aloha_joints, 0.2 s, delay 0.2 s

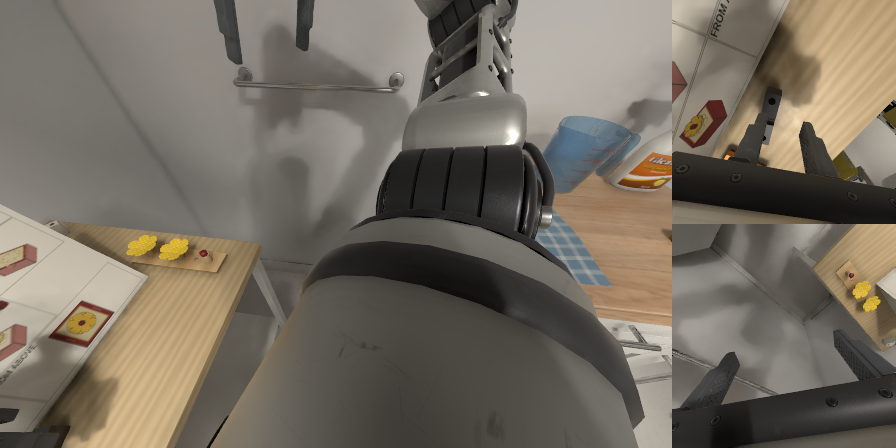R joints 164 75 -120 106 -72 115 -135, 333 -401 362, 24 -7 -97, 28 96 0, 110. L joints 97 33 -105 111 92 -77 24, 394 98 61, 0 -1 -100, -79 -61 0, 38. Torso joints 355. Base. Head -65 47. Camera 74 -72 423, 29 -62 -73, -90 -43 0
[1.697, 0.579, -1.832, 1.932, 1.602, -1.344, 0.419, 0.35, 2.860, 1.314, -2.093, 1.842, -1.256, 2.013, -2.355, 1.00, 0.355, 0.000, 0.000, 0.000, -1.128, 0.822]

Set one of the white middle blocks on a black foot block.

[1.692, 0.633, -1.839, 1.920, 1.596, -1.351, 0.313, 0.35, 2.860, 1.315, -2.093, 1.842, -1.257, 2.013, -2.355, 1.00, 0.355, 0.000, 0.000, 0.000, -1.127, 0.822]
